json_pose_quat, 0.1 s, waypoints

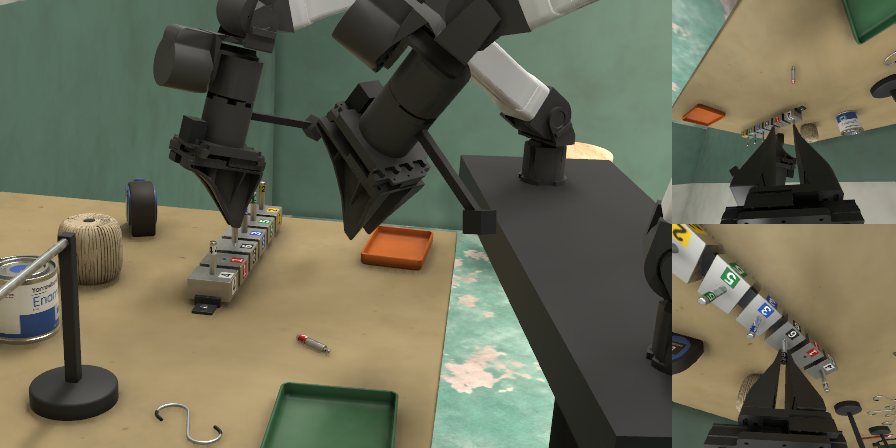R 497 -52 67, 21 12 -97, -51 86 0, 7. L 356 177 139, 44 -44 -78, 71 70 0, 24. Camera 419 1121 461, -4 -95 -32, -100 2 4
{"right": {"position": [0.497, -0.052, 0.067], "rotation": [0.118, -0.262, 0.957, 0.031], "gripper": 0.007}, "left": {"position": [0.356, 0.177, 0.139], "rotation": [0.305, 0.365, 0.870, -0.127], "gripper": 0.024}}

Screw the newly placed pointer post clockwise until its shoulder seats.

{"right": {"position": [0.497, -0.052, 0.068], "rotation": [0.121, 0.059, 0.991, 0.004], "gripper": 0.000}, "left": {"rotation": [0.307, 0.366, 0.869, -0.128]}}
